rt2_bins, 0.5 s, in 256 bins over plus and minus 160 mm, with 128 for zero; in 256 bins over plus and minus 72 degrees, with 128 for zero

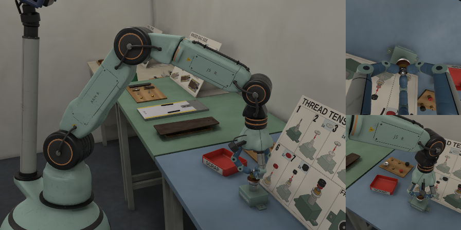R 328 -411 85, -1 0 -100, 47 88 0, 18, tips 0 -18 132, 14 8 133, -14 8 132. Base. Camera -444 -1064 661, 56 74 -36, 79 -62 -5

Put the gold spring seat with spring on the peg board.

0 131 130 156 128 128 126 251 128 131 126 125 127 125 131 126 126 128 128 128
